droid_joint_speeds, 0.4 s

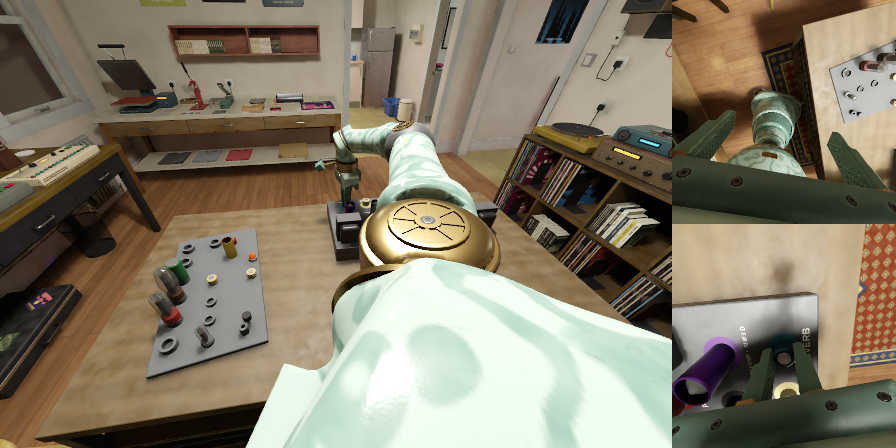R joints 90 89 -110 48 -97 84 -102, 261 -755 84, 1 -1 -100, 56 -83 2, 23. L joints 135 10 -104 86 164 -107 104, 407 19 376, 0 -1 -100, 0 -100 1, 110. Torso joints 378. Base. Head -72 39. Camera 71 -67 548, 24 -75 -62, -95 -31 0

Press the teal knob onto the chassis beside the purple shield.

[0.09, 0.08, 0.07, 0.11, -0.19, 0.09, 0.05, 1.00, 0.01, 0.02, 0.00, 0.02, 0.00, 0.00, 0.00, 0.00, -0.001, 0.000, 0.000, 0.000, 0.00, 0.00]
